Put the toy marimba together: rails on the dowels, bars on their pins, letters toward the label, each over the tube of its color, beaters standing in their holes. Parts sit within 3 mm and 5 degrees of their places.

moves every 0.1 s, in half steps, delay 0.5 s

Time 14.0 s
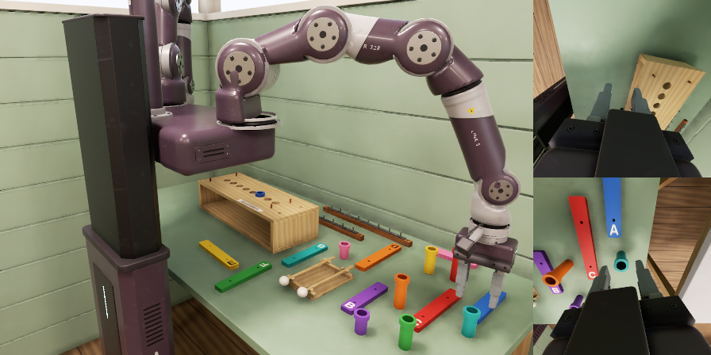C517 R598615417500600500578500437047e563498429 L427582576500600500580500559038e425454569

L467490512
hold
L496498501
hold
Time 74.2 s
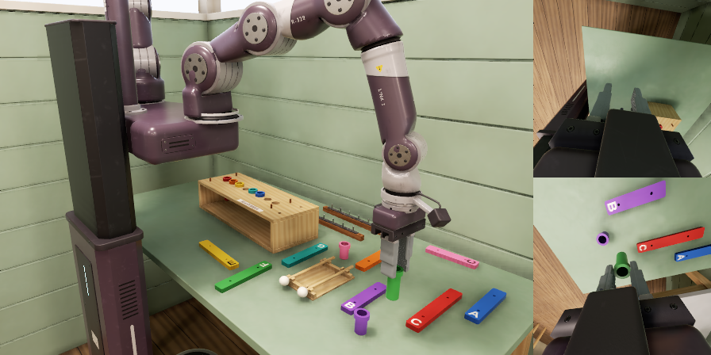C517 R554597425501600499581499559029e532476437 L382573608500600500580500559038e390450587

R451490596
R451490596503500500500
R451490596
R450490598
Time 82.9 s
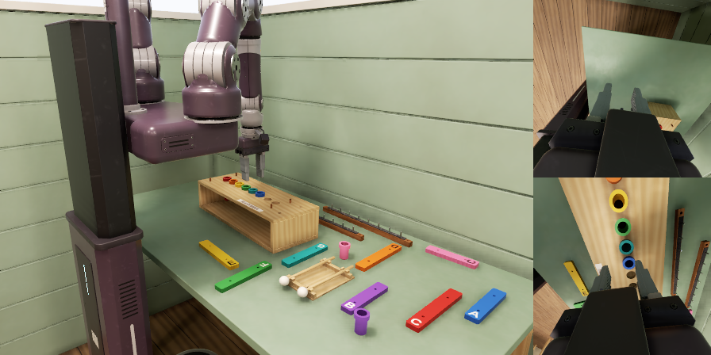C517 R491595545501600501580498559048e485468534 L382574608500600500580500559038e390450587

R545502396
R546502395
R546504395496500498500
R546504395e522506413
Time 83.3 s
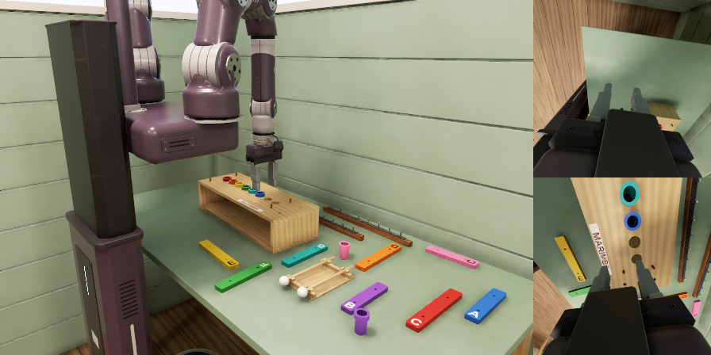C517 R500596522501600502580498559048e493469516 L382573608500600500580500559038e390450587

R548504394e525504416
R546502395e526506417
R546502395e522506418
R548502396
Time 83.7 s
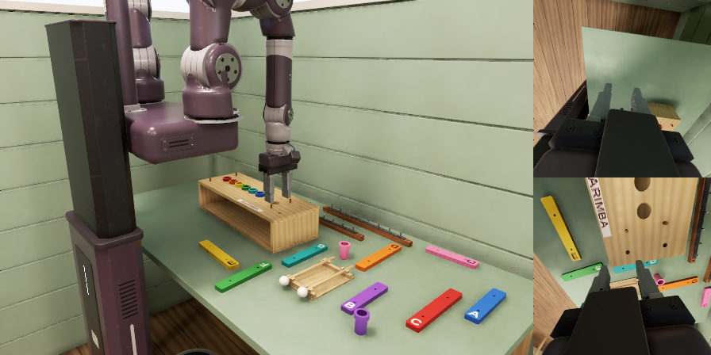C517 R509597500500600502580499560048e502470498 L382573608500600500580500559038e390450587

R549502395
R548504394
R548504394
R548502394
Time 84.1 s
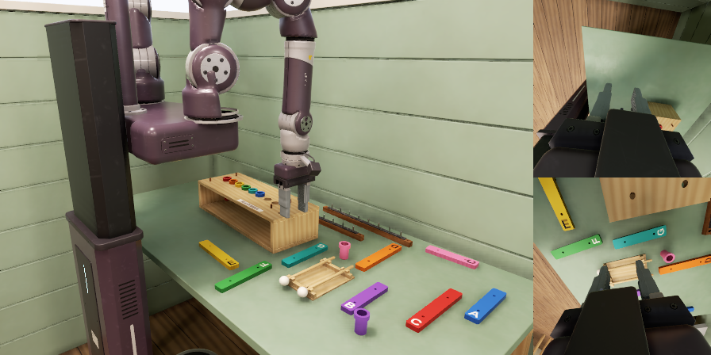C517 R518599478500600502580499559048e511471479 L382573608500600500580500559038e390450588

R546502392
R545504394494502500500
R546506395
R548508396497500500500e484524449 Le499500501
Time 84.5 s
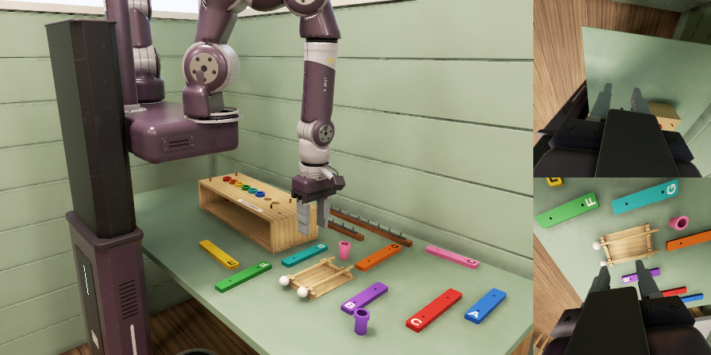C517 R528600456500600502580498559048e520473460 L382573608500600500580500559038e390450588

R546518395
R542528408e448566480 Le501500499
R534564429
R521580464
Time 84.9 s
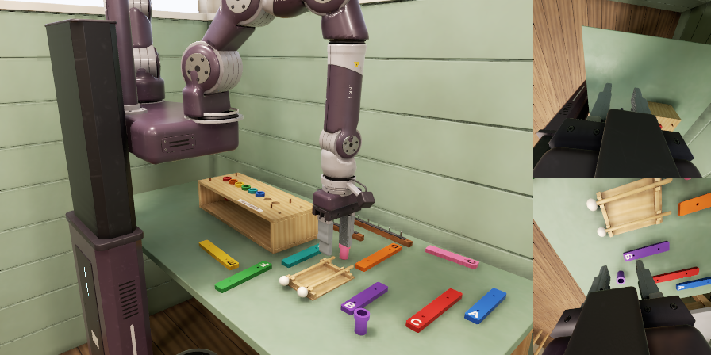C517 R536601437500600501581499559048e529474441 L382573608500600500580500559038e390450588

R510562490
R501540499
R503516500
hold
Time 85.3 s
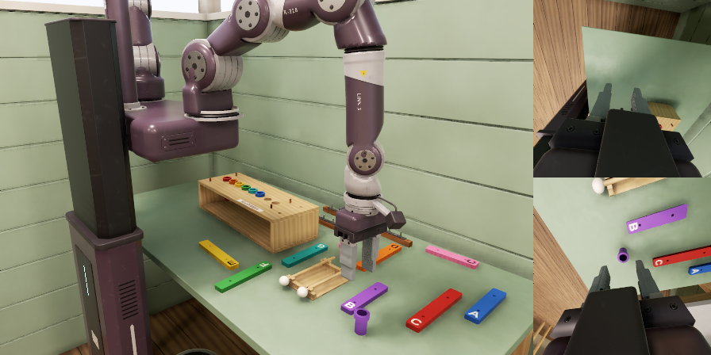C517 R543608420499600499581502559048e526484434 L382574608500600500580500559038e390450588

hold
hold
hold
R499498501
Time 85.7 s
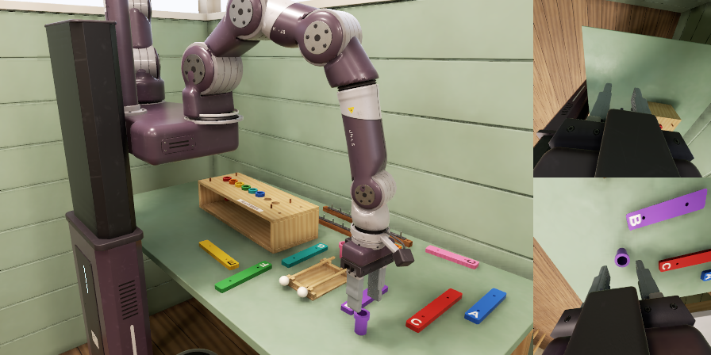C517 R544618419500600501581499559048e525495433 L382573608500600500580500559038e390450588

R497498503
hold
hold
R498514504499500501500
R497530506
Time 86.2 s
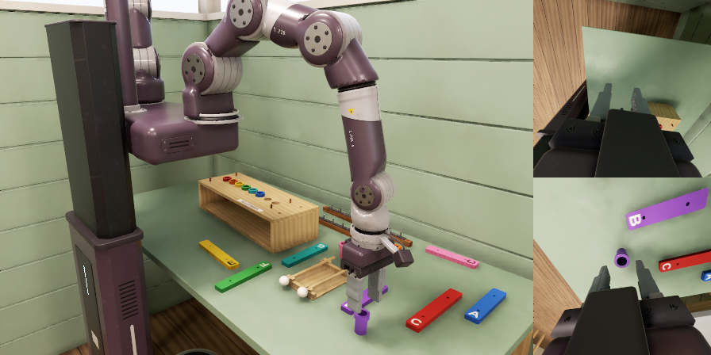C517 R544618419500600501581499559048e525495433 L382573608500600500580500559038e390450588

R498536504
R497532503
R499518501
hold
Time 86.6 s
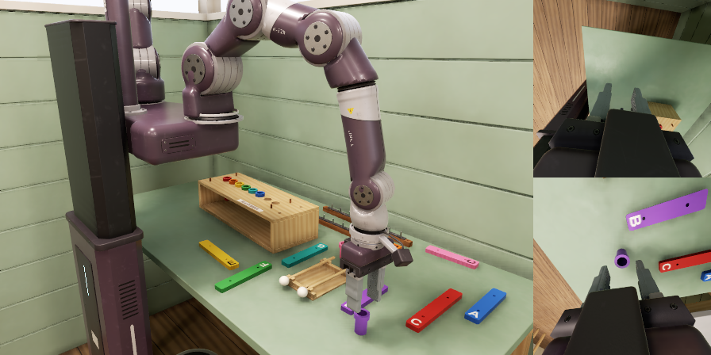C517 R544620419500600500581500559048e525496433 L382573608500600500580500559038e390450588

hold
R500498500499502499460
R500498500499502499460
R499498501500500500463
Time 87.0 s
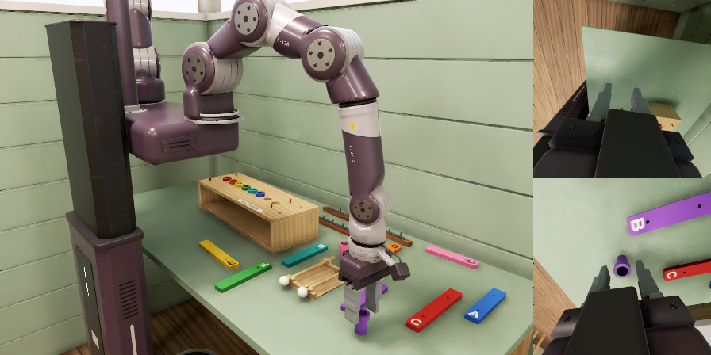C517 R543626420499600500581500559048e526502433 L382573607500600500580500559038e390450588

hold
hold
hold
R500490500
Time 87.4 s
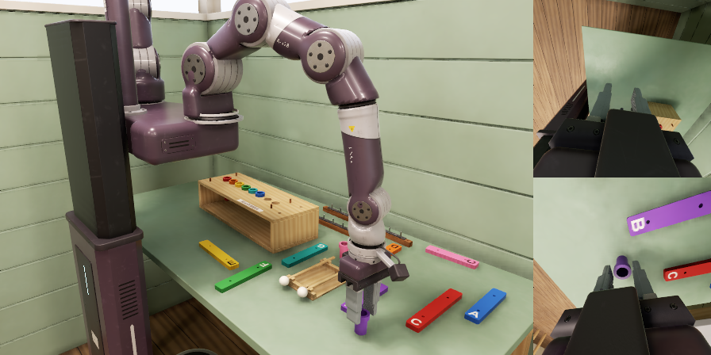C517 R543625420500600500581500559029e526502433 L382573608500600500580500559038e390450588

R499476501
R494456511
R489440527
R479438556
R471446583
R465458597
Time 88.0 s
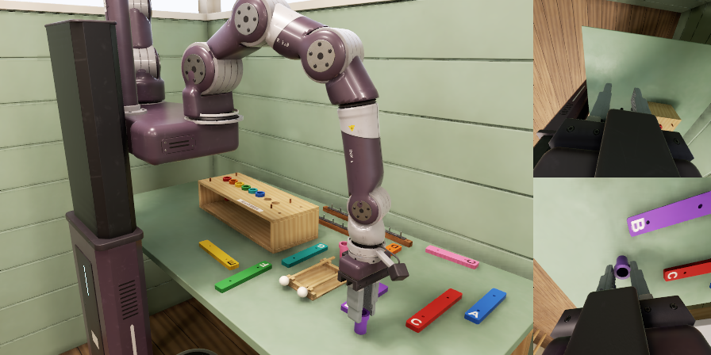C517 R544624420500600500581500559029e526499433 L382573607500600500580500559038e390450588

R462470602
R462478605e488472578 Le499500501
R463480607e471480588 Le497500503
R461480607e458482592 Le497500503
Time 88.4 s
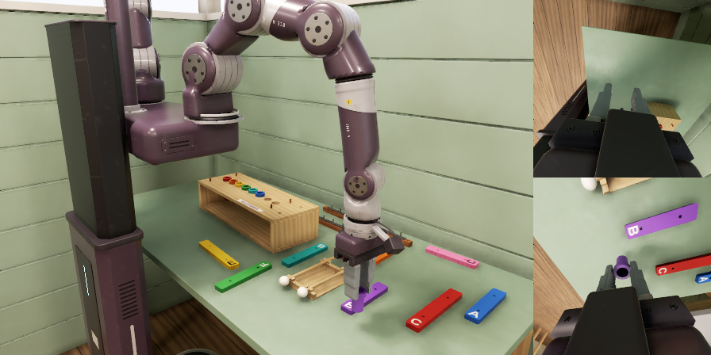C517 R540611431501600499581500558029e525486441 L382573607500600500580500559038e390450588

R461480607e451482594 Le497500503
R464480607500498503500e444484592 Le497500503
R465480605e443484588
R465478605e441484583
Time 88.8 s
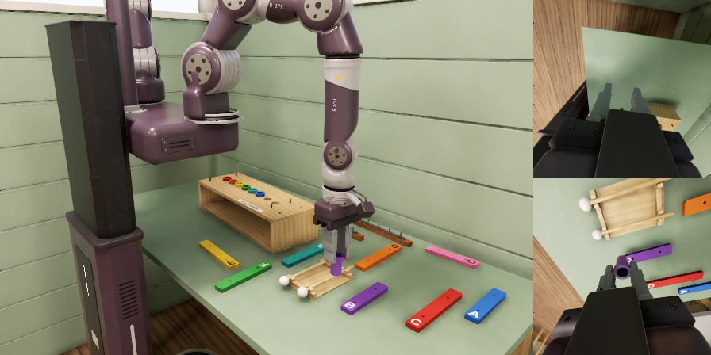C517 R533606450501600500581499559029e522479457 L382573607500600500580500559038e390450588

R462478605e443484579
R461480607e454484577
R459482608e470482576
R459482608504498502500e473484573
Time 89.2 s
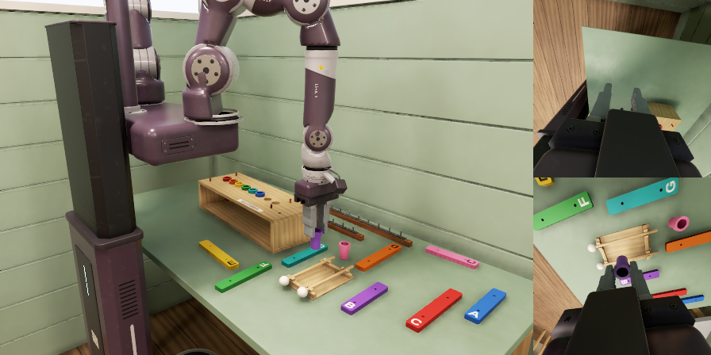C517 R524602473500600500581500559029e513475476 L382573608500600500580500559038e390449588

R458482609
R456482608
R458482607
R458482607
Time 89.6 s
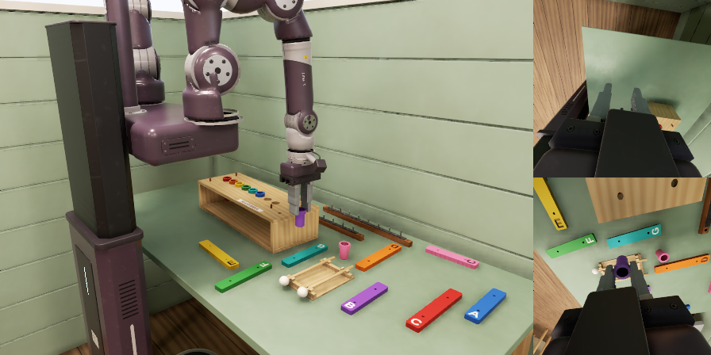C517 R517597495501600498581501559029e501471491 L382573608500600500580500559038e390449589

R461484604
R465500591
R471520574
R483532543503500503500
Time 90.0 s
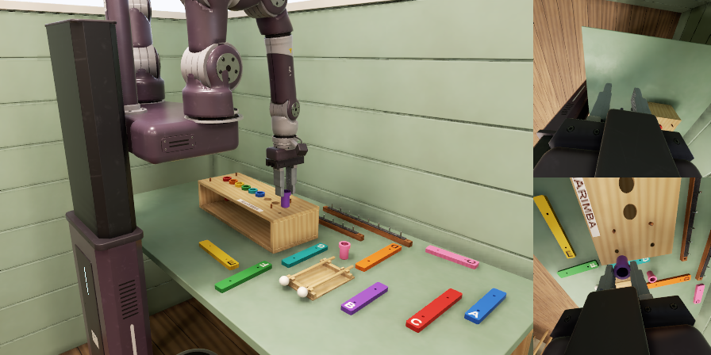C517 R509593518501600498580500560029e493469505 L382573608500600500580500559038e390449589

R495532515
R500520500e505514509 Le504504490
R500506497
hold
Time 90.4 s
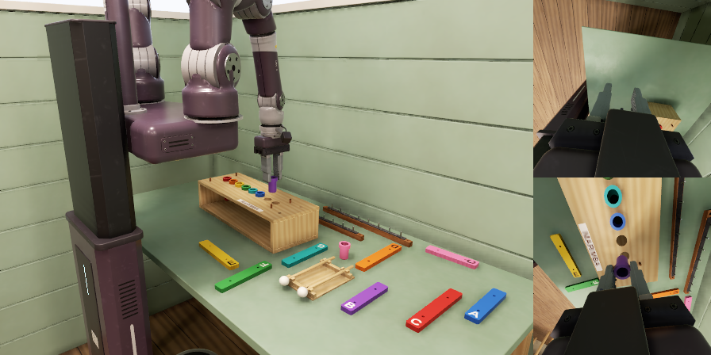C517 R501592538501600498580500560029e488472515 L382573608500600500580500559038e390449589

hold
hold
hold
R502500496
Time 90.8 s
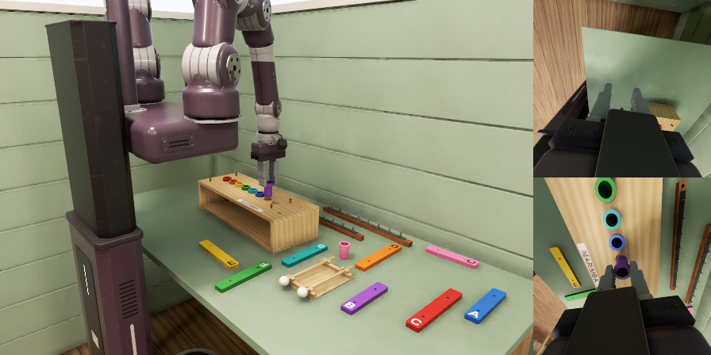C517 R500598542500600499580501560029e488476518 L382574608500600500580500559038e390450587

hold
hold
R501500499
hold
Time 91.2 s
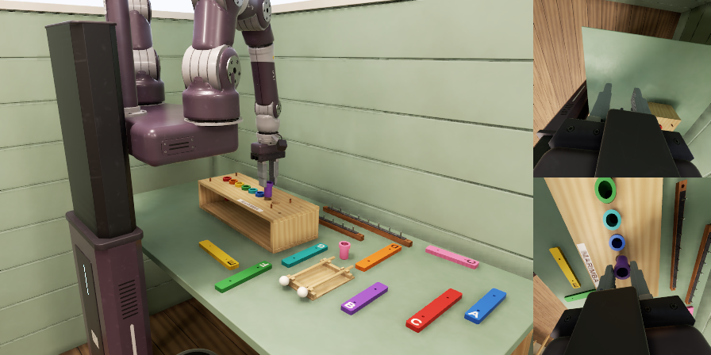C517 R500598542500600499580500560029e488476518 L382573608500600500580500559038e390450588

hold
R499504496
R496508493
R497510494
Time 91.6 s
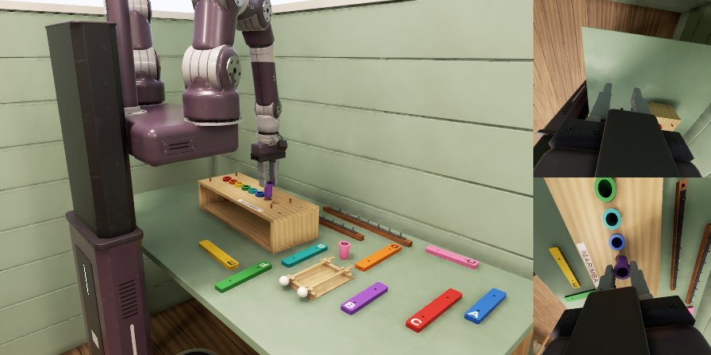C517 R500598542500600499580501560029e488476518 L382573608500600500580500559038e390450588

R500508497
R501508499
R501508499
R500512497
R500518497
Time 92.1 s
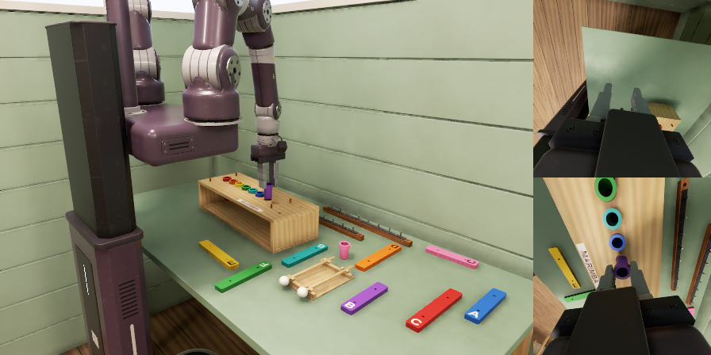C517 R499599541500600499580501560029e488477518 L382573608500600500580500559038e390450588

R500524497
R501528499
R500524497
R499514499
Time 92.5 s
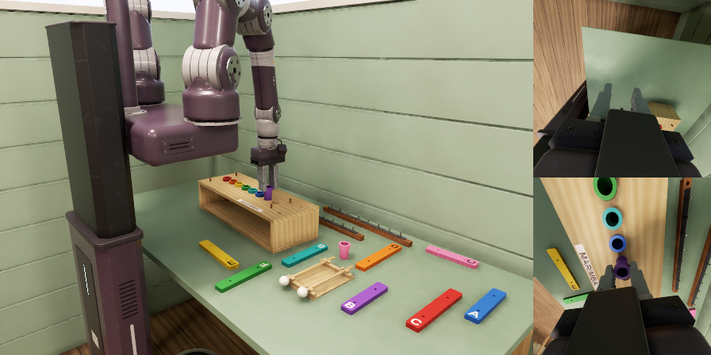C517 R500602541500600499580501560029e489479519 L382573608500600500580500559038e390450588

R499506499
hold
hold
R501498499500500500510
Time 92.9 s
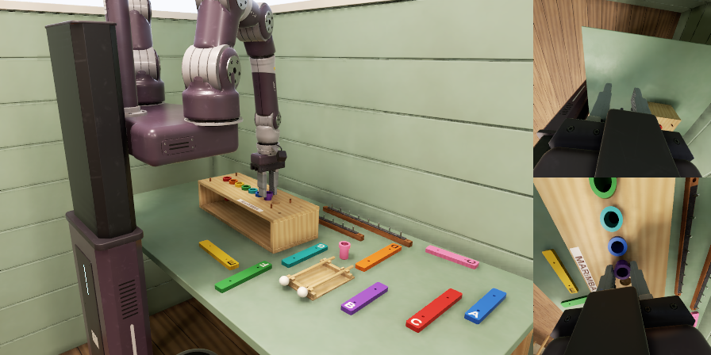C517 R500607541500600499580501560029e490484522 L382573608500600500580500559038e390450588

R501498499500500500508
R500498497
R500486497e493492487 Le499500501
R503474494
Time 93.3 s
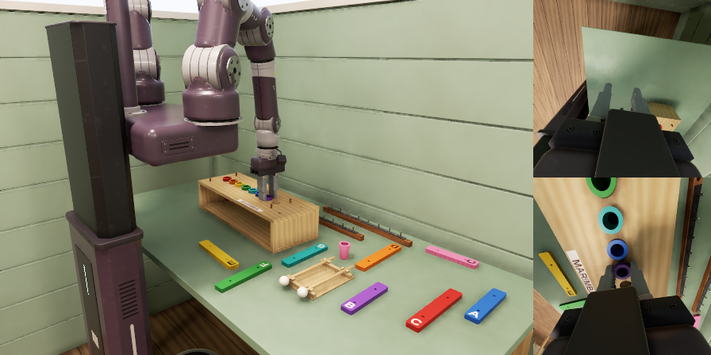C517 R499608541500600499580500560029e490485522 L382573608500600500580500559038e390450588

R519468479
R539468463
R559478443
R575490428500500500511
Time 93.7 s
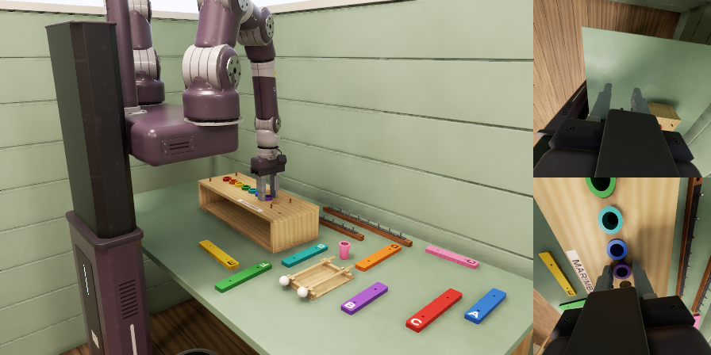C517 R499607541500600499580500560037e489484521 L382573608500600500580500559038e390450588

R584498423
R585502421
R583504421
R583504421
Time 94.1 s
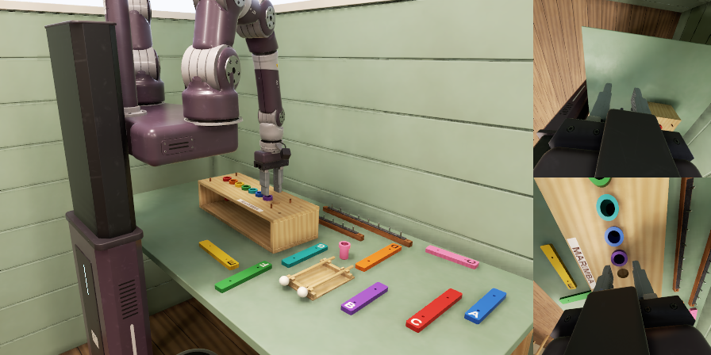C517 R505601536500600500580500560037e494478514 L382573608500600500580500559038e390450588

R583504421
R583508421
R583516421499502499500
R577528427
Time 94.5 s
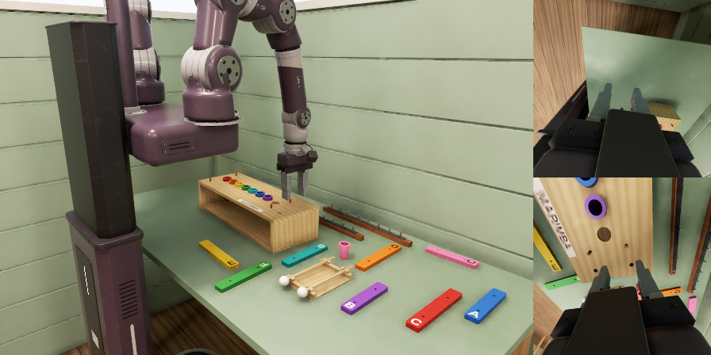C517 R522601520499600500580501560048e506478504 L382573608500600500580500559038e390450588

R552552450
R525570477
R506564492
R502542496499500496500
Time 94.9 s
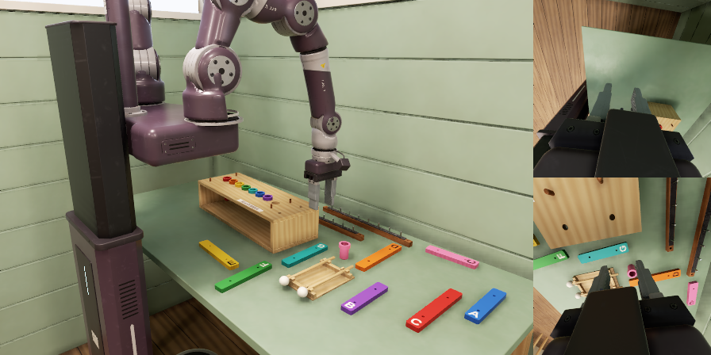C517 R540603504499600501580501560048e518482493 L382573608500600500580500559038e390450588

R500520497
R499506499
hold
hold
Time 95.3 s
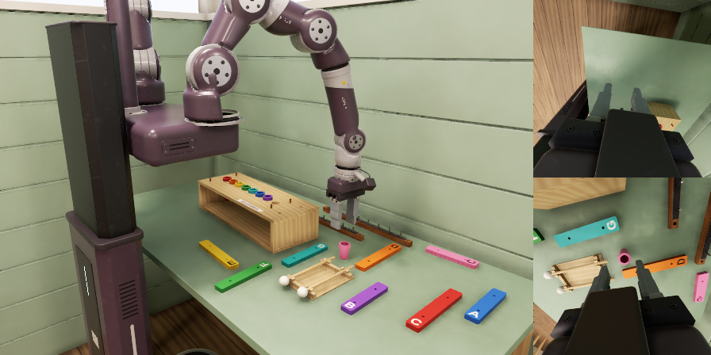C517 R549616496498600500581501559048e525494489 L382573608500600500580500559038e390450588

R504514499
R507528499
R504534499
R501530499
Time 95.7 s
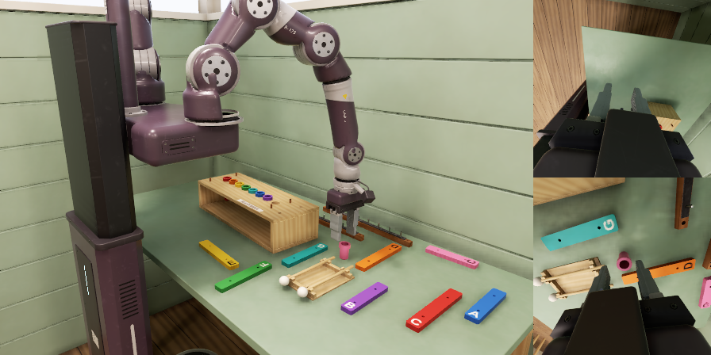C517 R549619495500600500581500559048e525496489 L382573608500600500580500559038e390450588

R500518500
R499504499
hold
R499498499500500500460
